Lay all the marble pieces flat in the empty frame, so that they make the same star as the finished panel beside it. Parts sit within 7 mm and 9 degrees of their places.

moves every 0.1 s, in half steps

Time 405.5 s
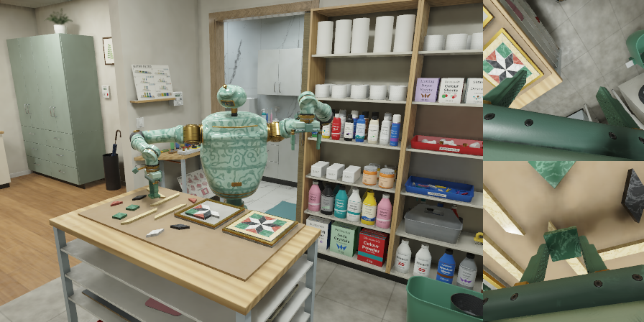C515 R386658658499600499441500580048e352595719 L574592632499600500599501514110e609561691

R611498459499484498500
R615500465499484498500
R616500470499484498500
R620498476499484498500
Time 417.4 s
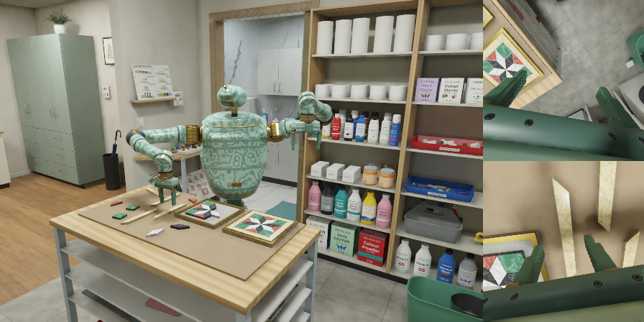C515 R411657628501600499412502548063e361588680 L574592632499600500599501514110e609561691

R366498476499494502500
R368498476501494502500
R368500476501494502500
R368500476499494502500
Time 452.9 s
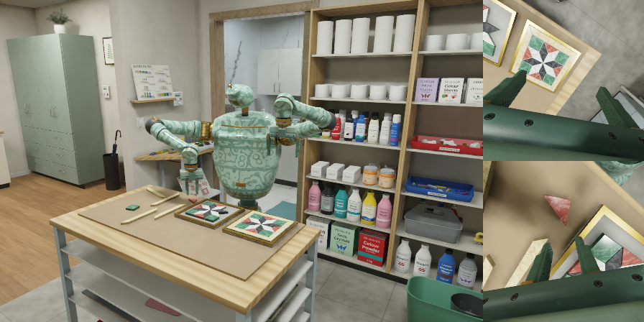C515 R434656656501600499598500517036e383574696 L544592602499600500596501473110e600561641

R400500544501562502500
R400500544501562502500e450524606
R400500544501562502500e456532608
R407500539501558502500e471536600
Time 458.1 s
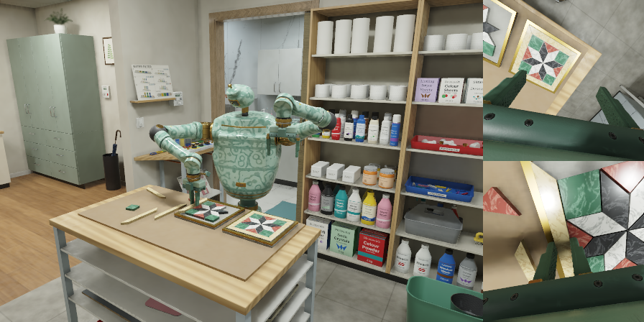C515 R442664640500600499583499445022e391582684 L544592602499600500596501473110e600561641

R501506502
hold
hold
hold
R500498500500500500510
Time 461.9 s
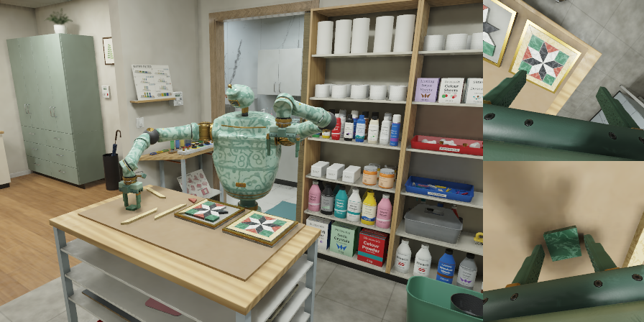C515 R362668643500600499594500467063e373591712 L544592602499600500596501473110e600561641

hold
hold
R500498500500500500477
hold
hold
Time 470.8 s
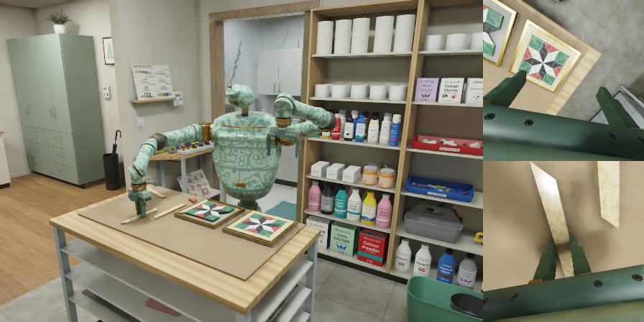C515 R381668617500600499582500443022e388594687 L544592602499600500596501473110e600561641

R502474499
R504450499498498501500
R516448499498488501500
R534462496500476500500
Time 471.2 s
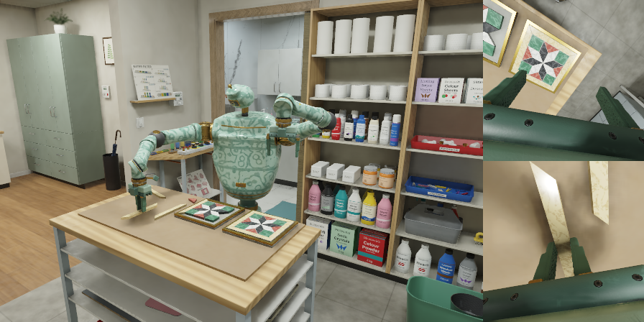C515 R383661617500600498584499446022e386590689 L544592602499600500596501473110e600561641

R557476490502462499500e510486491
R575488487502450499500e516488483
R587494485500442500500
R594496485500438500500
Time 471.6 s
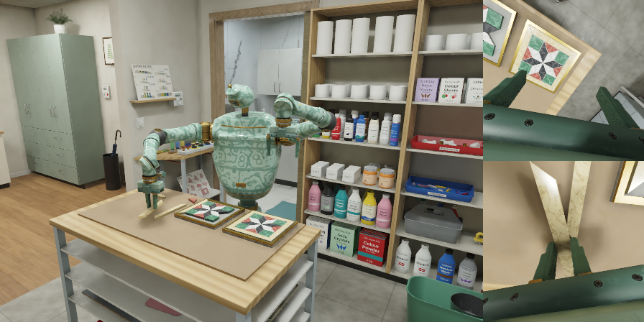C515 R398657614500600499598500480022e389588685 L544592602499600500596501473110e600561641

R594498485500436500500
R594498485499436498500
R593498483500436500500
R593498483500436500500
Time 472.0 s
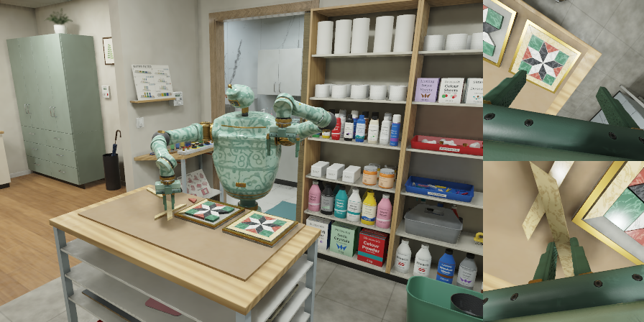C515 R419657611500600499596500529022e396589679 L544592602499600500596501473110e600561641

R594498485500438500500
R592498486500438500500e547504468
R585502486499442498500e547506470
R575506487499450498500
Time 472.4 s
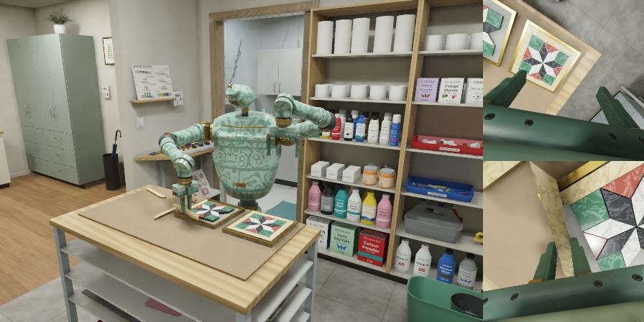C515 R437657608500600499575500566022e407591671 L544592602499600500596501473110e600561641

R555510490498462501500
R538512493498474501500
R518506499500488500500
hold
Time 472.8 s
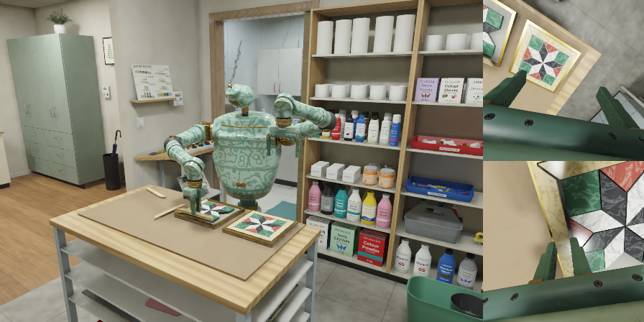C515 R448660606500600499556500583022e413594668 L544592602499600500596501473110e600561641

hold
hold
R500506500
R500514500
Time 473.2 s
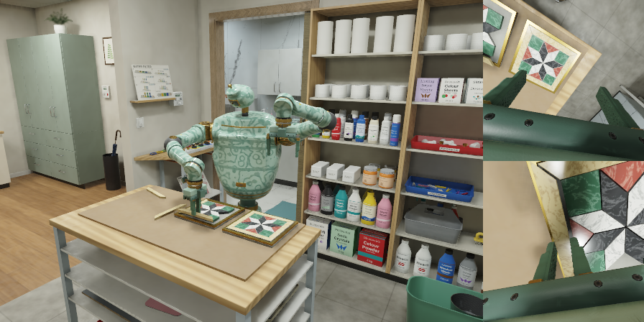C515 R448661605500600499556500583022e413594668 L544592602499600500596501473110e600561641

R501514502
R501512502
R504506505
R505502509
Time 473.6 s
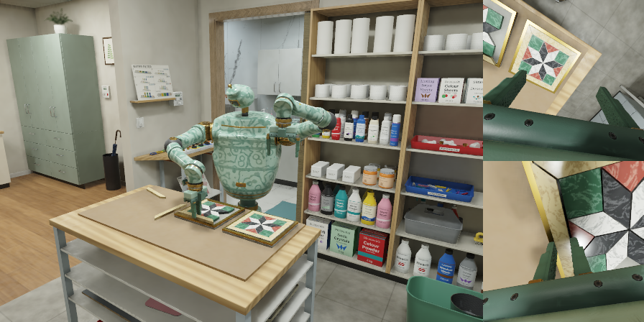C515 R449664606500600499556501583022e413596668 L544592602499600500596501473110e600561641

R502502506
R501506502
hold
hold
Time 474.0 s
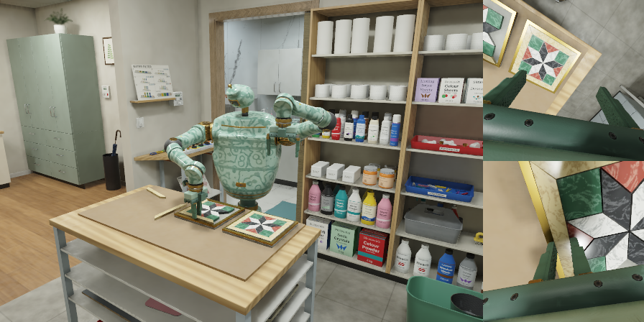C515 R449665606500600499556501583022e413597668 L544592602499600500596501473110e600561641

hold
R501498502500498500510
R500498500500498500507
hold
hold
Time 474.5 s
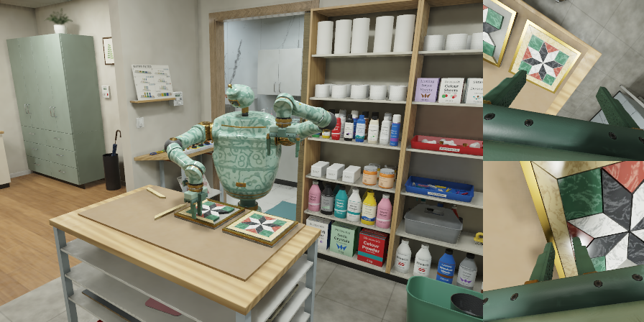C515 R449665606500600499555500583029e413597668 L544592602499600500596501473110e600561641

hold
hold
R501474502
R497452505
R487456518
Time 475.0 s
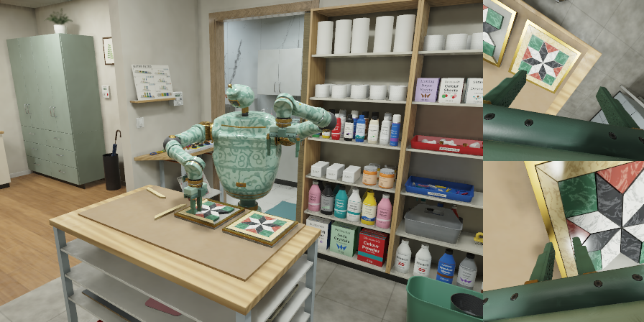C515 R448658607500600499555501583029e412594669 L544592602499600500596501473110e600561641

R471472537500502500508
R453486560500506500500
R437496579500508500500
R429500591502508499500
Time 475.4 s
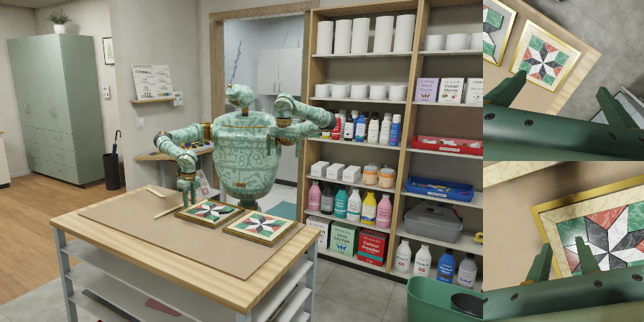C515 R437656621500600498559502581037e397590678 L544592602499600500596501473110e600561641

R426500596502508499500
R425500599502510499500
R423500599502510499500
R423500599502508499500
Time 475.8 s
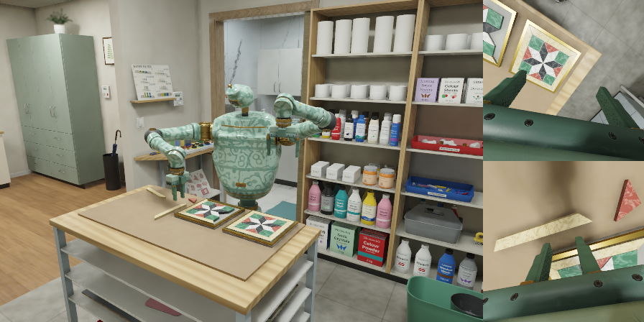C515 R420656642500600498564501577037e380589698 L544592602499600500596501473110e600561641

R423500599502508499500
R423502599502508499500
R423502599502510501500
R423502599502510501500
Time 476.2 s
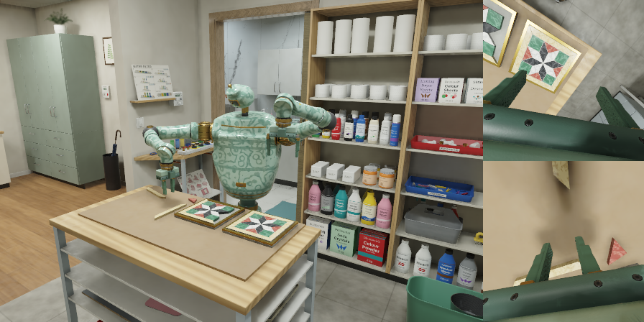C515 R403656663500600498569502572037e370589724 L544592602499600500596501473110e600561641

R423500599502508499500
R421500600502508499500
R423500599502508501500
R431500591502508501500
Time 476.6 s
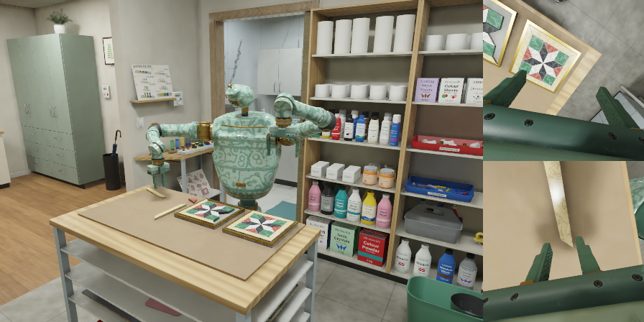C515 R388656682500600498573501568037e370590752 L544592602499600500596501473110e600561641

R437502579500508500500
R453502560500506500500e522506569
R467500543e515508544
R483500521502502501500e506504521
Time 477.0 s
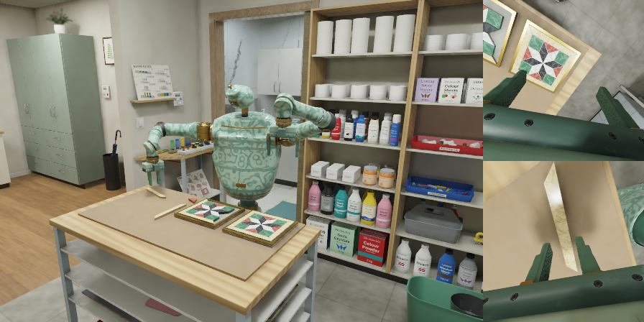C515 R377656696500600498576501565037e375591768 L544591602499600500596501473110e600561641

hold
hold
hold
R501518502
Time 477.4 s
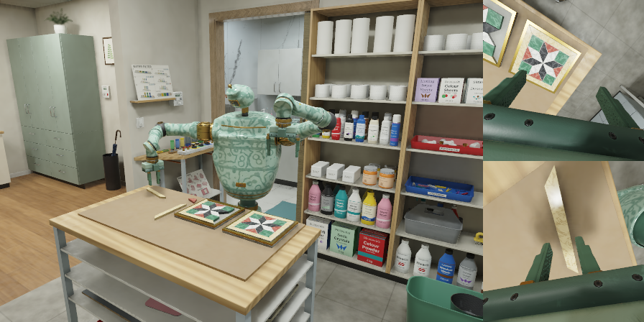C515 R377657696499600499576501565037e375591769 L544592602499600500596501473110e600561641

R501538502
R498544501
R500542500
R500532500
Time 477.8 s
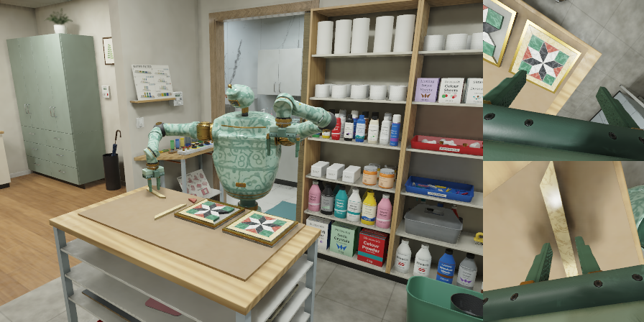C515 R377666696499600499576501565037e374591766 L544592602499600500596501473110e600561641

R501520502
R501510502
hold
hold
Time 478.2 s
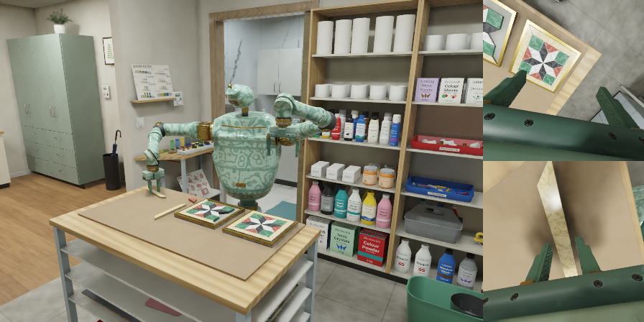C515 R377668697499600499576501565037e374591766 L544592602499600500596501473110e600561641

R500498500500500500477
hold
hold
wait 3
R500474500
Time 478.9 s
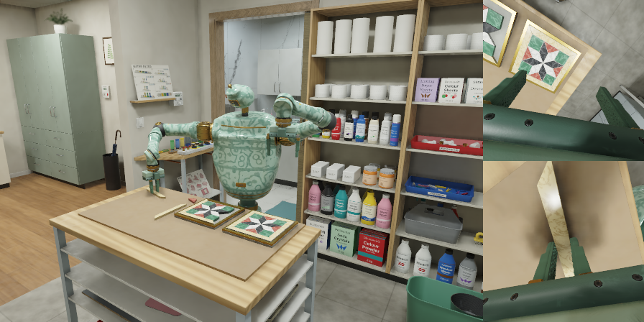C515 R376668696499600499576501565022e373591766 L544592602499600500596501473110e600561641

R504450499
R522452489500498500500
R542464473500496500500
R568476455500494500500
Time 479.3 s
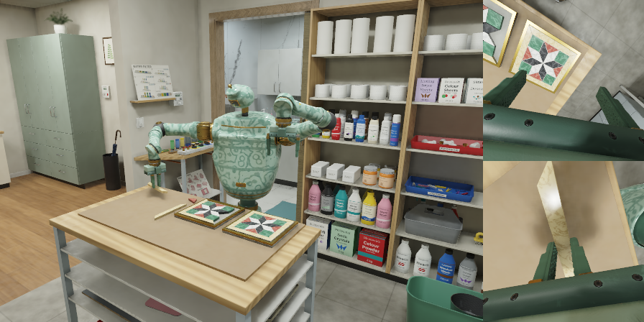C515 R380660695499600499576501565022e373590765 L544592602499600500596501473110e600561641

R592486444500492500500
R607494438500490500500
R614498434499490498500e483500378
R618498434499490498500e494494364
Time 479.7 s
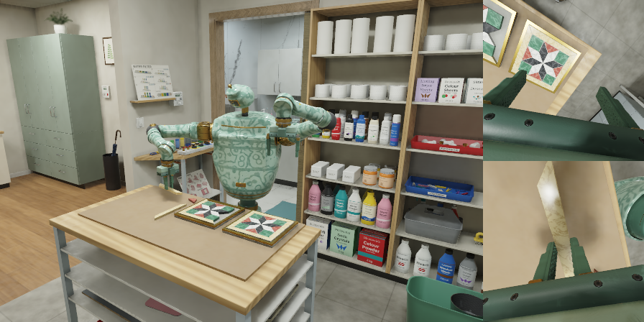C515 R404658680499600499571501571022e369590742 L544592602499600500596501473110e600561641

R619498436499490498500e508490356
R620498440499490498500
R621498442499490498500
R623498443499490498500
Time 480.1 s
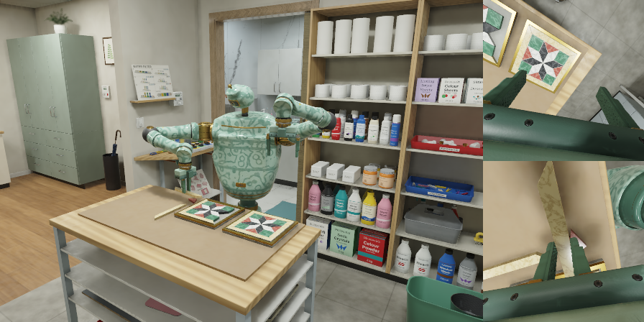C515 R430657667500600499565501576022e374589710 L544592602499600500596501473110e600561641

R625498443498492499500
R626498445498492499500
R623500450499490498500
R614502455499490498500
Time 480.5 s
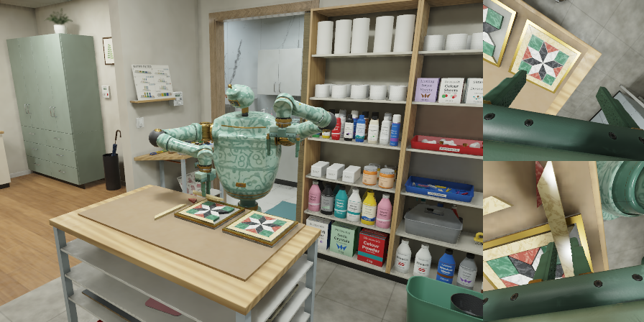C515 R458658655500600499560501580022e392588682 L544592602499600500596501473110e600561641

R600506458499492498500
R577510469499494498500
R550512479
R524508489
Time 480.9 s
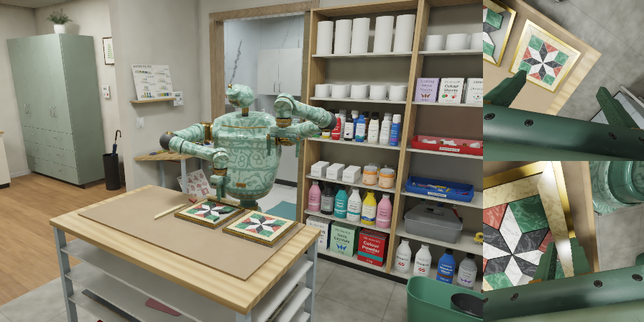C515 R475660648500600500556500583022e408590671 L544592602499600500596501473110e600561641

R507502496498500501500
R500498500
hold
R498500501
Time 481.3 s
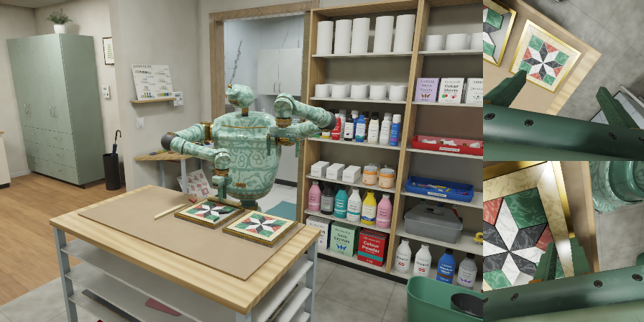C515 R476660648500600499556501583022e409590670 L544592602499600500596501473110e600561641

R498506501
R498512501500498500500
R500514500
R500512500
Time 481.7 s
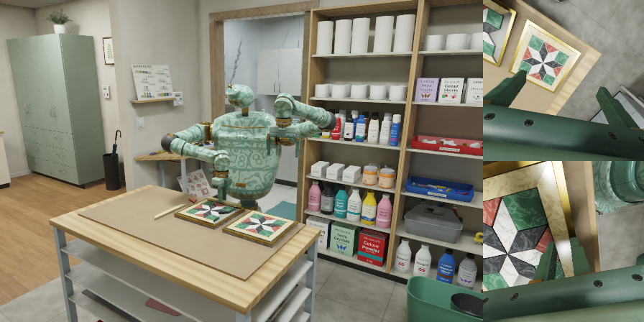C515 R476663648500600499555501583022e409592670 L544592602499600500596501473110e600561641

R497506497
R496502495
R499502496
R500504500
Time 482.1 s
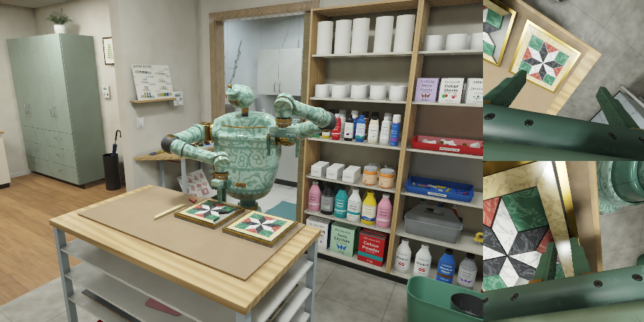C515 R475664647500600499555501583022e409593670 L544592602499600500596501473110e600561641

hold
R501500502
hold
hold
R500500500500500500510
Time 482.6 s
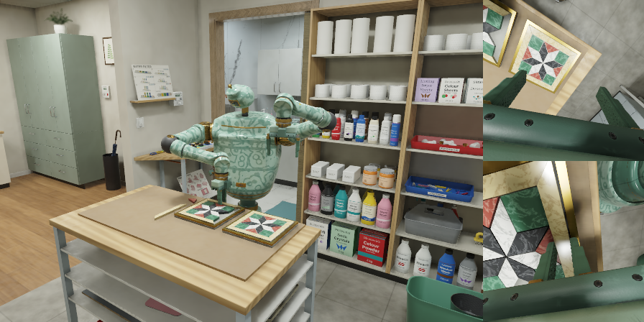C515 R475665647500600499555501583022e409593670 L544592602499600500596501473110e600561641

R500500500500500500507
R501498502
hold
hold
hold
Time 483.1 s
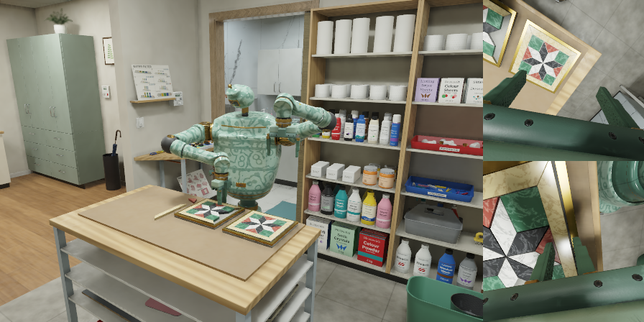C515 R475665647500600499555501583029e409593670 L544592602499600500596501473110e600561641

R500474500
R497452503502502499500
R481462512502506499500
R461484522500510500519
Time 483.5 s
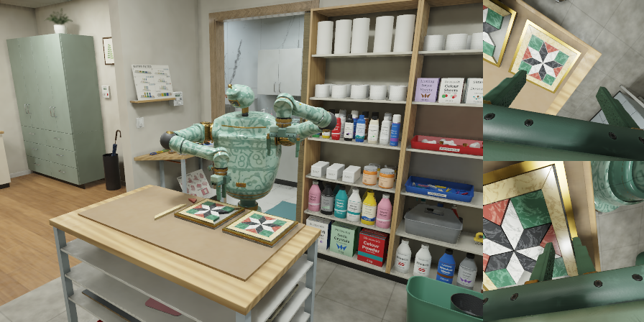C515 R474658648500600500557500582029e406588671 L544592602499600500596501473110e600561641

R437496535500516500500
R419500544500522500500
R407500552500526500500
R402500556500528500500e417502589
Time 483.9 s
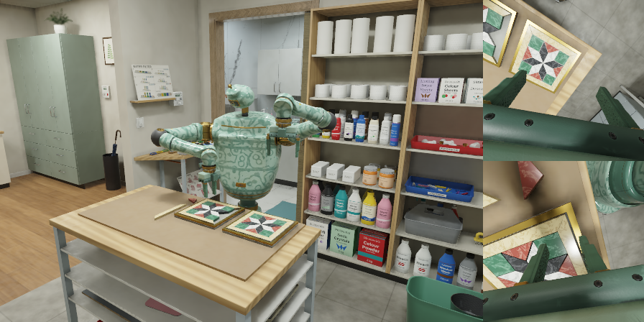C515 R457658657501600499569500572048e391586684 L544592602499600500596501473110e600561641

R409504553501526502500e426508590
R420508546502522501500e443506583
R439512534502518501500
R457514525501512502500
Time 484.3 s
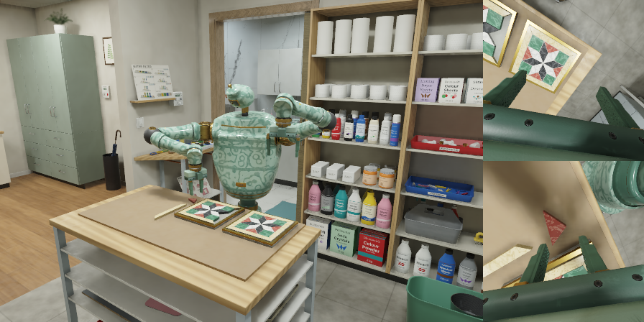C515 R439659666501600499580500559048e378588702 L544592602499600500596501473110e600561641

R479510512500506500500
R493504504
hold
hold
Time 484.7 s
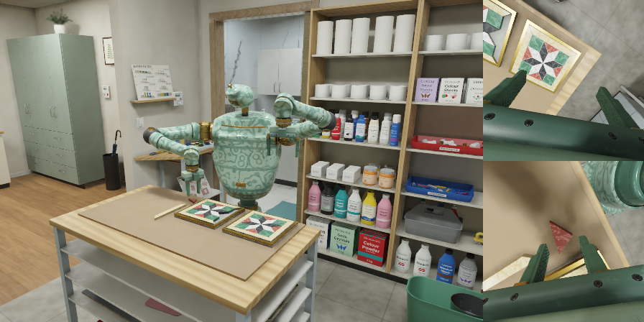C515 R436661668501600499582500557048e376589705 L544592602499600500596501473110e600561641

R502522501501500502500
R501540502
R500536500
R500522500
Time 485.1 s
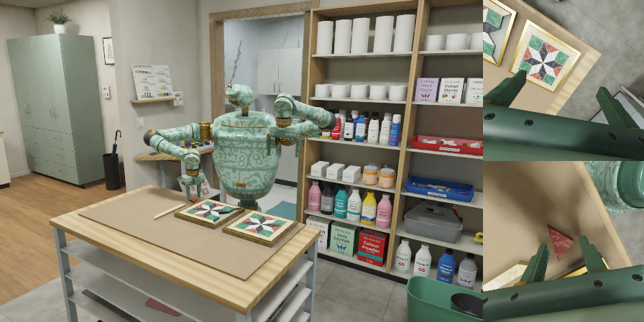C515 R436667668500600499582500557048e377593704 L544592602499600500596501473110e600561641

R501510502
hold
hold
R500500500500500500477
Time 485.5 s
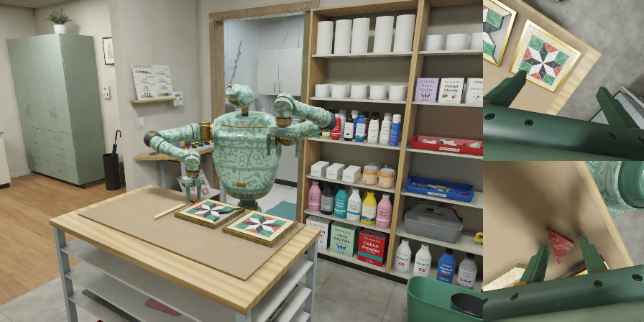C515 R436668668500600499582501557048e377593704 L544592602499600500596501473110e600561641

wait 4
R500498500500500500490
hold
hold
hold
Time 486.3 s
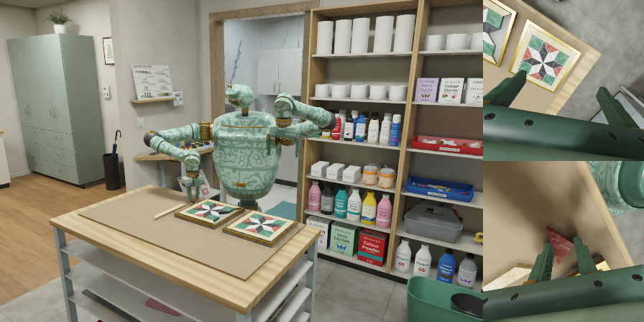C515 R436668668500600499582501557032e377593704 L544592602499600500596501473110e600561641

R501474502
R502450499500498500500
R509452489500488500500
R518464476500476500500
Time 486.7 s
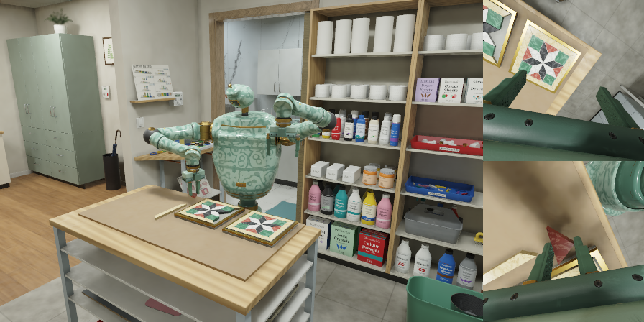C515 R438660666500600499578501562032e377589703 L544592602499600500596501473110e600561641

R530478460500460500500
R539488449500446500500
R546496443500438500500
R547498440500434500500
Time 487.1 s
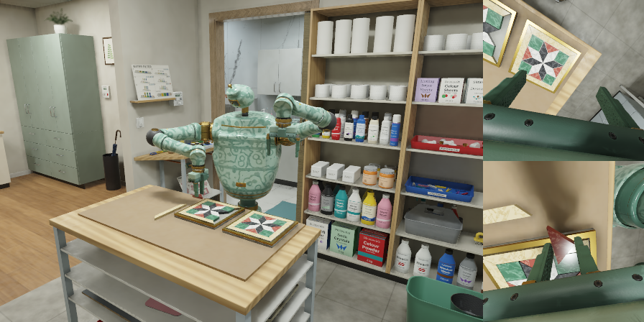C515 R445657656500600500551500586034e384588692 L544592602499600500596501473110e600561641

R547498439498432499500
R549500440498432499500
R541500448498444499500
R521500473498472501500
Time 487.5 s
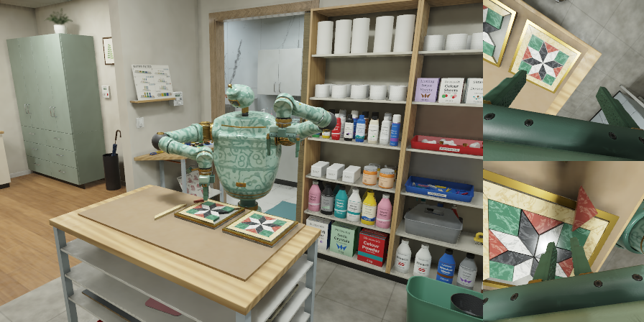C515 R456657643500600500503500600023e394592681 L544592602499600500596501473110e600561641

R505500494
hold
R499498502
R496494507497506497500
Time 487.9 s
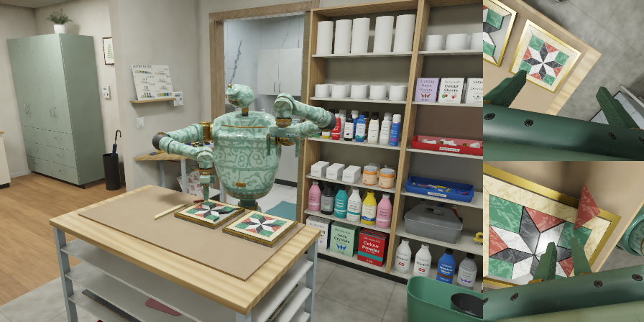C515 R456657643500600499503501600023e395592680 L544592602499600500596501473110e600561641

R490490515495514491525
R480492525492522488500
R476496532492526486500
R473498535493530483500
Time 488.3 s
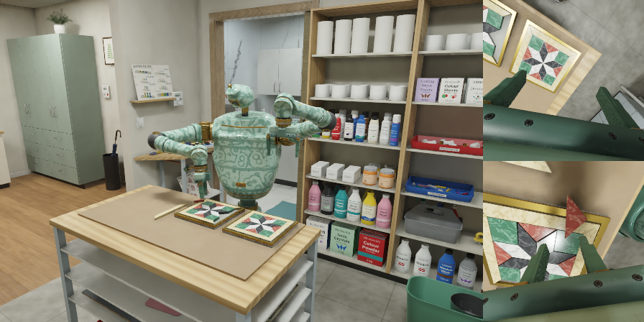C515 R452656648509599492520506598048e387592688 L544592602499600500596501473110e600561641

R473500535493532481500
R475500534494528481500
R478498531495524483500
R483498521497518488500
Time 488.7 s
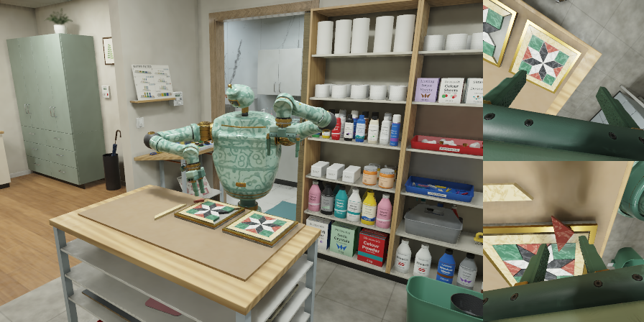C515 R446656655520597485541506591048e377595704 L544592602499600500596501473110e600561641

R489500514500512492500
R496500507501506496500
hold
hold
R500504500500500500500
